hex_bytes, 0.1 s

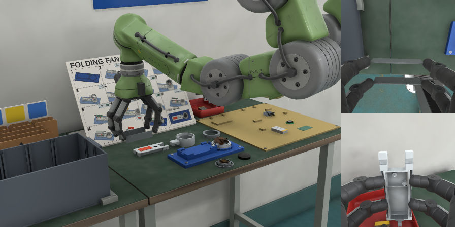R 134 458 1737, -25 32 91, 96 0 27, 29, tips 18 -23 130, 18 22 130, -18 22 130, -18 -22 130. L -102 397 1092, 0 100 0, 84 0 55, 75, tips 18 43 146, 18 -48 146, -18 -46 146, -18 46 146. Base. Camera 1327, -1 31 95, 100 3 0

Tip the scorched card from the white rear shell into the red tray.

82C7FE80F8066FE803E4E800800800800800800800800800800800800800800800800800800850800800800800800800800800800800800800800800800
